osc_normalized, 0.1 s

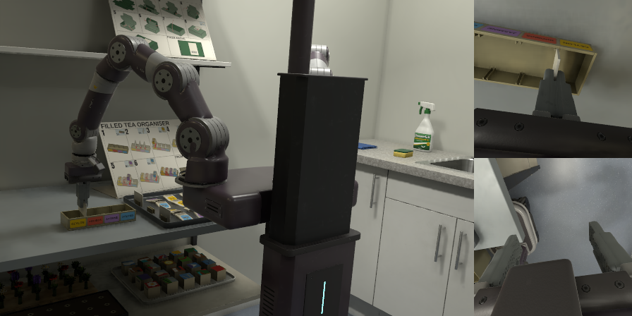R 329 -424 86, 0 0 -100, 0 -100 0, 94. L 444 364 72, 10 0 -99, -1 100 0, 2. Base. Camera -887 774 475, 79 -58 -18, -58 -81 5

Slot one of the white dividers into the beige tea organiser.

[0.000, 0.000, 0.000, 0.000, 0.000, 0.000, -1.00, 0.006, 0.000, -0.013, 0.003, 0.029, 0.000, 1.00, 0.000, 0.000, 0.000]
